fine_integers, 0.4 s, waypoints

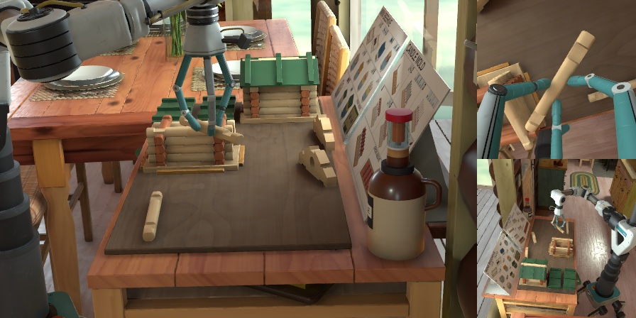R 385 -439 140, 0 0 -100, -96 -29 0, 31, tips 0 -16 202, 21 13 199, -21 13 199. Base. Camera -116 -1828 620, 35 87 -35, 92 -39 -4
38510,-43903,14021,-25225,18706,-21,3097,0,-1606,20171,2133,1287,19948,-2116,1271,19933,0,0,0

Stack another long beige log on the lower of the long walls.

41373,-28421,14007,-28911,12090,106,1649,0,-698,19882,2047,723,19888,-1942,627,19846,1,-1,0
